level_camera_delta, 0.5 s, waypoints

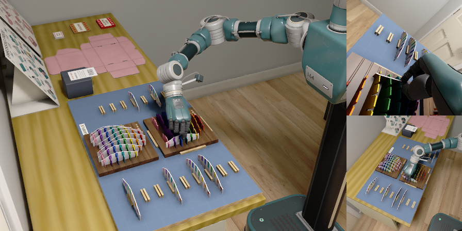R 28 883 1096, 0 99 -11, 28 -11 -95, 0, tips 15 42 123, 17 52 125, 6 45 63, -10 43 56, -22 42 51. Camera 947, 0 59 81, 100 1 0

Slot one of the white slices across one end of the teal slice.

R500500500501500500501t504512496i503483493m500500500r500500500l500500500
